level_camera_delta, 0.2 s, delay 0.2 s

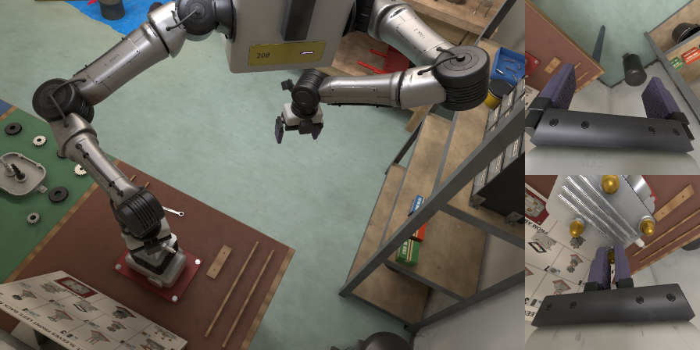R -165 915 367, 0 100 1, 89 0 46, 10. L 194 845 686, 0 100 0, 98 0 22, 94. Base. Camera 1164, 10 84 54, 99 -12 0

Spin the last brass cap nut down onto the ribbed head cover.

R500500499500609499499 L500500500 B500500500
